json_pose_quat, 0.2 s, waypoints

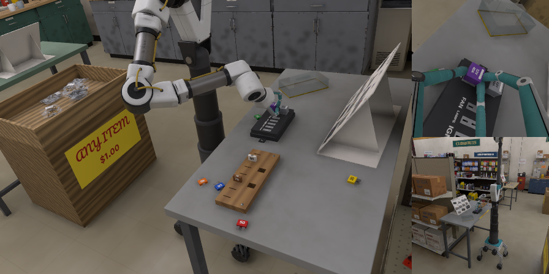R 383 -39 937, -2 74 -67, 100 4 1, 18, tips 0 -31 199, 6 4 199, -6 4 199. Base. Camera 883 -1143 1636, -52 65 -55, 83 54 -15
{"arm": {"position": [0.383, -0.039, 0.937], "rotation": [0.290, -0.631, -0.661, -0.285], "gripper": 0.018, "thumb": [0.000, -0.031, 0.199], "index": [0.006, 0.004, 0.199], "middle": [-0.006, 0.004, 0.199]}, "base": [0.000, 0.000, 0.000]}

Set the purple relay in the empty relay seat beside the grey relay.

{"arm": {"position": [0.382, -0.040, 0.935], "rotation": [0.289, -0.632, -0.661, -0.284], "gripper": 0.003, "thumb": [0.000, -0.014, 0.195], "index": [0.001, -0.008, 0.196], "middle": [-0.001, -0.008, 0.195]}}
